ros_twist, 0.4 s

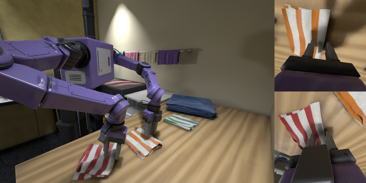R 283 -316 853, -14 -1 -99, 99 9 -14, 38. L 427 -139 853, -10 -10 -99, 69 71 -14, 38. Base. Camera 450 -720 1230, -15 95 -26, 99 16 1

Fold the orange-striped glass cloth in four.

right_twist: {linear: {x: 0.001, y: -0.001, z: -0.031}, angular: {x: 0.00, y: 0.00, z: 0.00}}
right_gripper: {position: 0.038}
left_twist: {linear: {x: -0.001, y: 0.001, z: -0.029}, angular: {x: 0.00, y: 0.00, z: 0.00}}
left_gripper: {position: 0.038}
cmd_vel: {linear: {x: 0.000, y: 0.000}, angular: {z: 0.000}}
